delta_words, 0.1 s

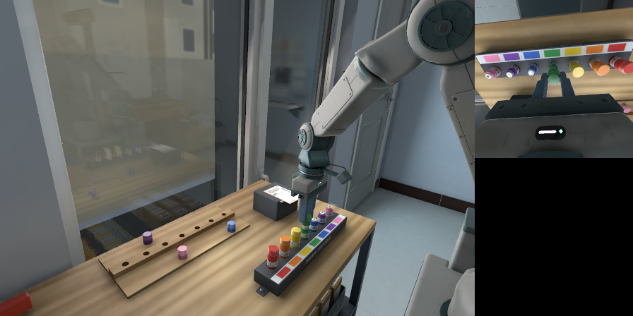R 196 382 631, 0 100 1, -67 0 -74, 25. Base. Camera 485, 1 33 94, 100 -2 0

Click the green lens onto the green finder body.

R down 2 close 9 B500500500
